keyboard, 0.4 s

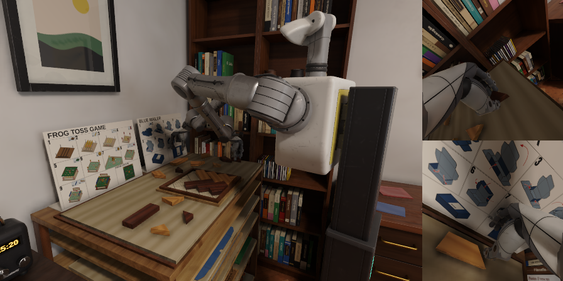R -208 351 1363, -2 100 2, -86 -3 51, 54, tips 13 16 134, 25 86 136, 6 86 135, -11 43 71. L 150 363 1211, 1 100 3, -53 4 -85, 19, tips 15 -32 134, 25 -68 135, 6 -66 135, -11 -46 60. Base. Camera 449, 0 22 98, 100 -1 0

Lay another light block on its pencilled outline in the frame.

R> d64 f4 w50 e9 x1 L> a19 r1 s22 e33 x15
